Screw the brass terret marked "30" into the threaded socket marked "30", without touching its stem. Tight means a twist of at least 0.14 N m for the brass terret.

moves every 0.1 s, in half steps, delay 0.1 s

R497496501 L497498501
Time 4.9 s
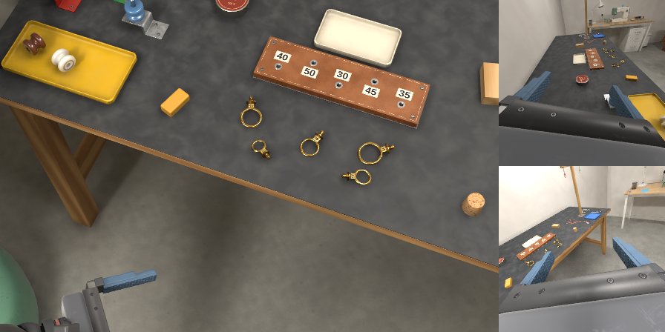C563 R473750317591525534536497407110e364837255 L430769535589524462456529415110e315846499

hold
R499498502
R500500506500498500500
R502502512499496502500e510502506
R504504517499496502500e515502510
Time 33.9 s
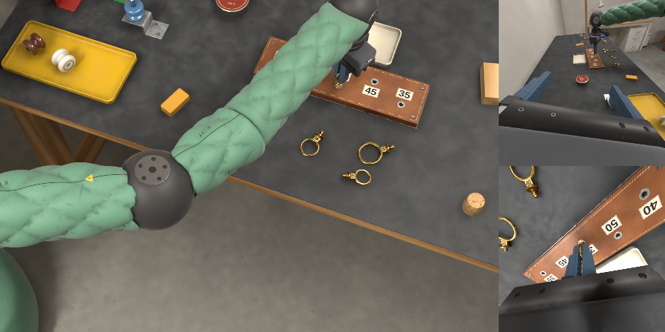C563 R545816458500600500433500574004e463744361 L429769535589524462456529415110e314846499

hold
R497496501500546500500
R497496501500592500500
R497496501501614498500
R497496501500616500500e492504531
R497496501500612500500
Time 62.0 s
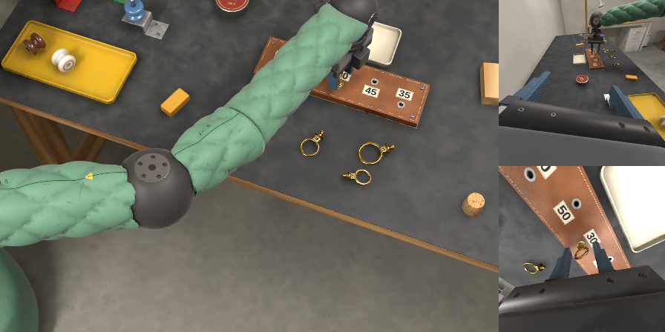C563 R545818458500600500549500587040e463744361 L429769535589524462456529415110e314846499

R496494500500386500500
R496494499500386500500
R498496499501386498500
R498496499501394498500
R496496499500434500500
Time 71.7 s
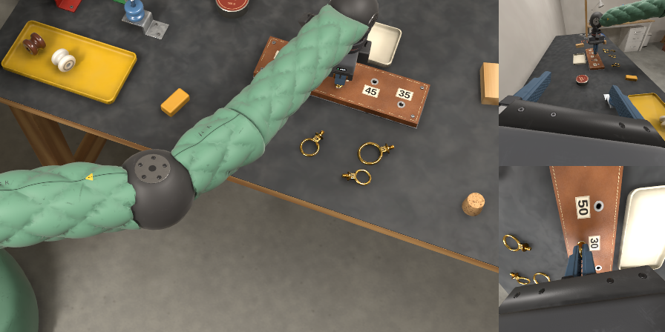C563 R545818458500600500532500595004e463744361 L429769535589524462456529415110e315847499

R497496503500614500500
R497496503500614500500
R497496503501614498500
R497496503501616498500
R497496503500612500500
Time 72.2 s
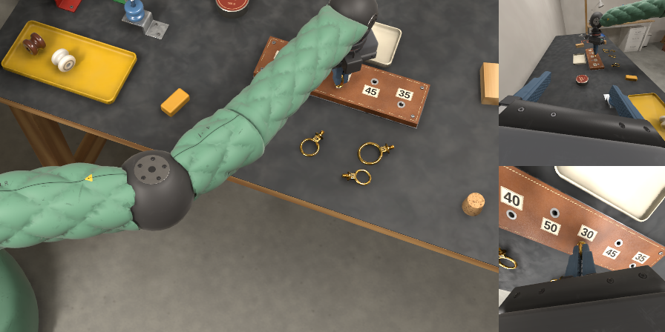C563 R545818457500600500599500510004e463745361 L429769535589524462456529415110e315847499

R497496503500612500500e491504533
R499496504500612500500
R499496504500616500500
R499496504500614500500
R499496502500614500500
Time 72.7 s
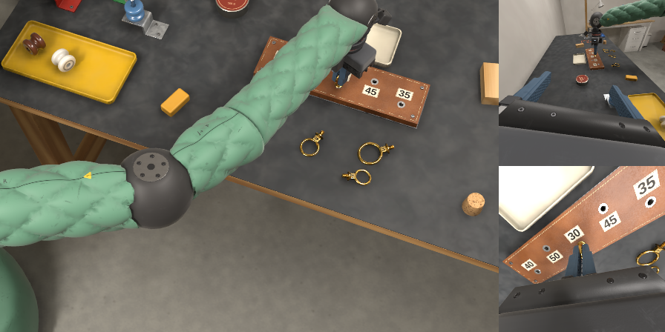C563 R545818458500600500568500427004e463744361 L429769535589524462456529415110e314846499

R499496502501616498500
R499496502501612498500
R499496502500612500500
R499496502500614500500
R499496502501614498500
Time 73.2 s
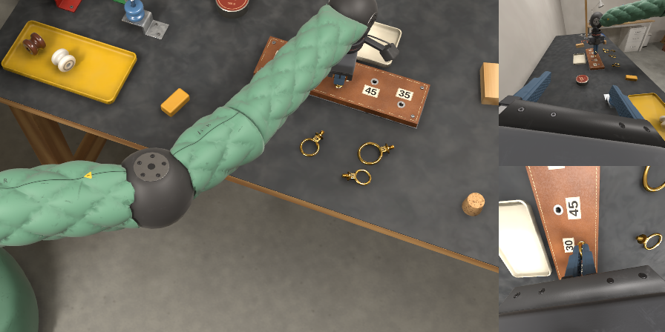C563 R544818458500600500471500404004e463744361 L429769535589524462456529415110e314846499

R499496502501616498500
R500496500500612500500
R500496500500614500500e493508534
R498496499500612500500
R498496499500612500500
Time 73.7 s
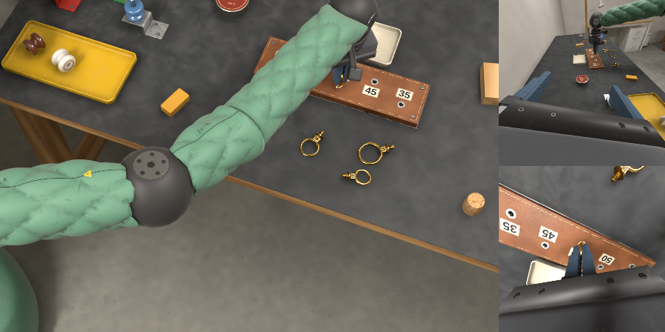C563 R545818458500600500403500477004e463743361 L429770535589524462456529415110e314847499

R498496499500606500536
R498496499500568500500
R498496499500528500500
hold
hold
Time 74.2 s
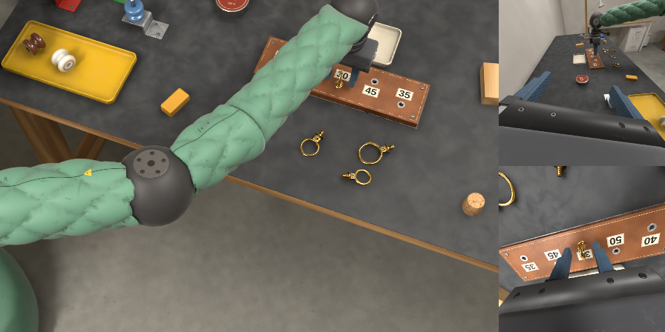C563 R545818458500600500407500538040e463743361 L429769535589524462456529415110e315847499

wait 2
R496496500501454498500
R496496500501408498500
R496496499500388500500
R498496499498386499500
R498496499500388500500
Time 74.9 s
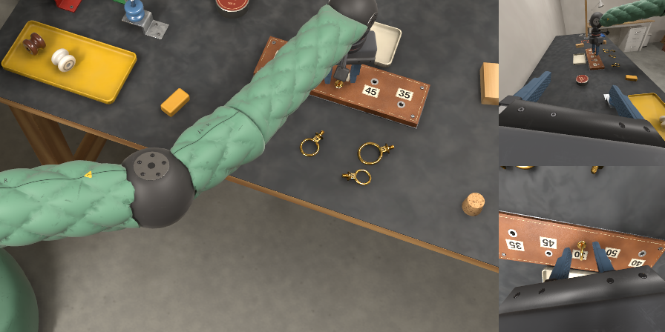C563 R545818458500600500403500475040e463743361 L429769535589524462456529415110e315847499

R496496500500386500500
R496496499500386500500
R496496499501386498500
R498496499501388498500e494506532
R498496499500388500500
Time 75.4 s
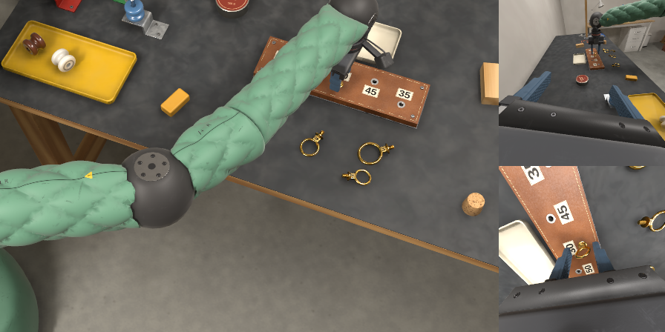C563 R545818458500600500472500404040e463744361 L429769535589524462456529415110e314847499

R497494501500384500500
R496498499500386500500
R496496499501388498500
R496496499501388498500
R496496499500386500500
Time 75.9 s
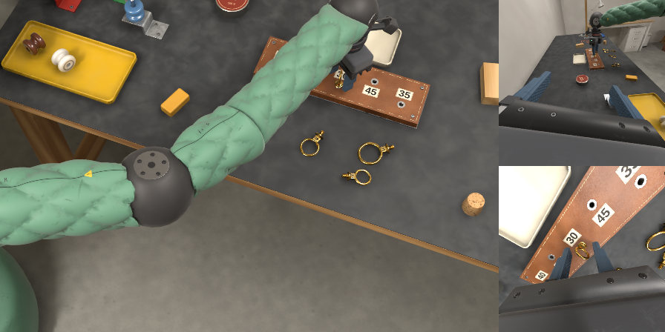C563 R545818458500600500561500421040e463743361 L429769535589524462456529415110e314846499

R498496499500386500500
R498496499500388500500
R496496499500388500500
R496496500501386498500
R496496500501388498500
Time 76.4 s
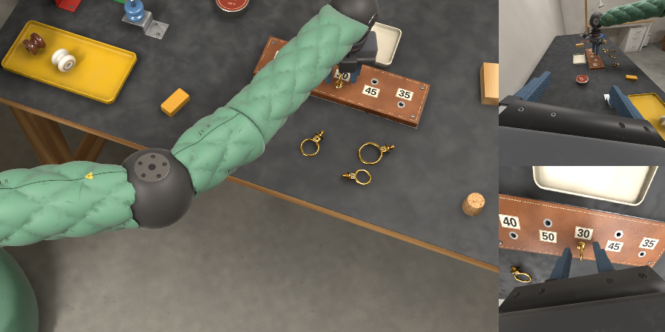C563 R545818458500600500597500524040e463744361 L429769535589524462456529415110e314846499

R498496499500388500500
R498496499500388500500
R498496499500386500500
R496496499498388499500
R496494499498386499500
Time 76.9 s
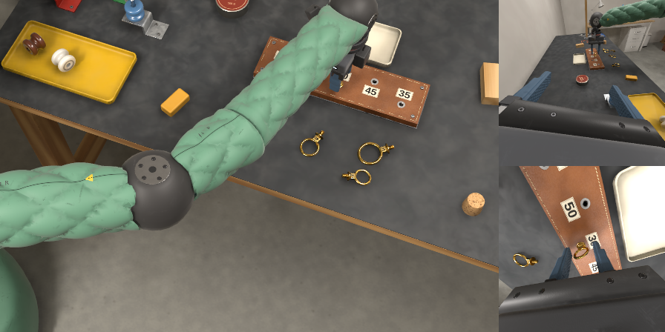C563 R545818458500600501540500592040e463745361 L429769535589524462456529415110e314846499

R496494500500388500500
R498496499500388500500
R498498499500394500500
R496496499500430500500
hold
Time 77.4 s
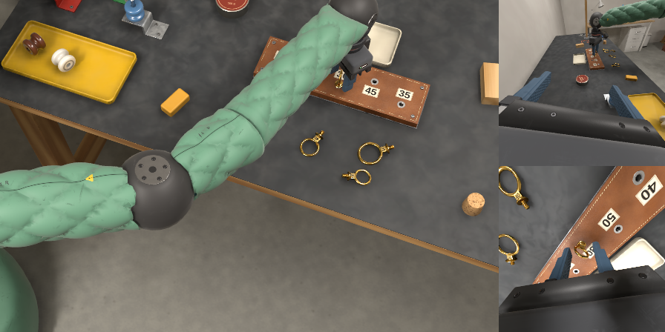C563 R545818458500600500436500577040e463745361 L429769535589524462456529415110e314846499

hold
R497496501500500500460
hold
hold
hold
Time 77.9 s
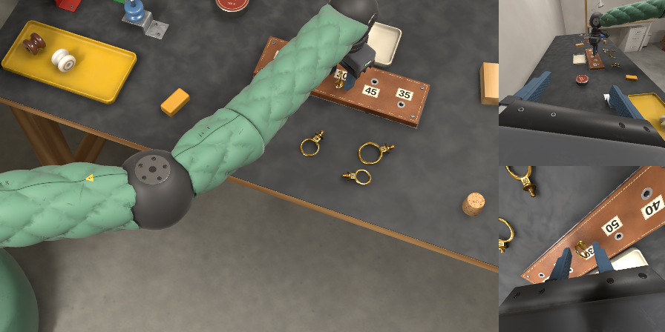C563 R545818458500600500433500574035e463745361 L429769535589524462456529415110e314846499

hold
hold
hold
hold
R496496499500546500500
R496496499500592500500
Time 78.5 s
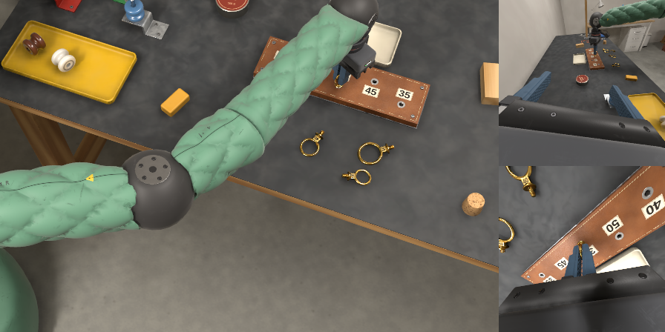C563 R545818458500600500435500576004e463745361 L429769535589524462456529415110e314846499

R496496500500614500500e492504531
R496496500500614500500
R496496500500614500500
R496496500500614500500
R495496502500614500500
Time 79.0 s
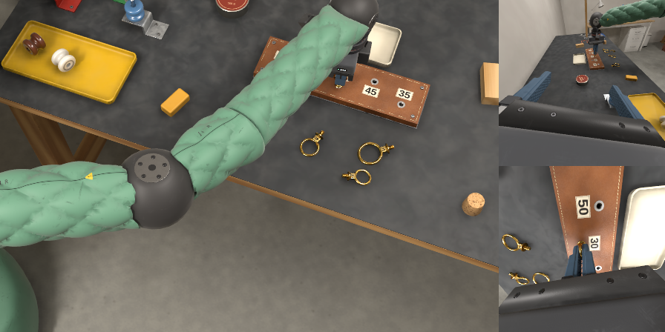C563 R545818458500600500541500591004e463744361 L429769535589524462456529415110e314846499

R495496502501614498500
R495496502500612500500
R497496503500614500500
R497496503500614500500
R497496503500614500500
